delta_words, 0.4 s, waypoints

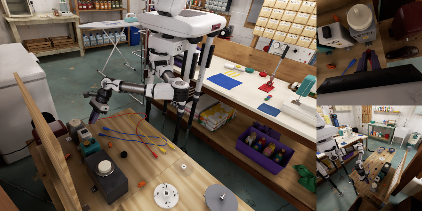R -301 651 737, -39 85 -35, -67 0 75, 13. Base. Camera 710, 5 58 82, 100 -9 0

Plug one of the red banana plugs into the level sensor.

R left 8 near 7 tipaway 0 close 13
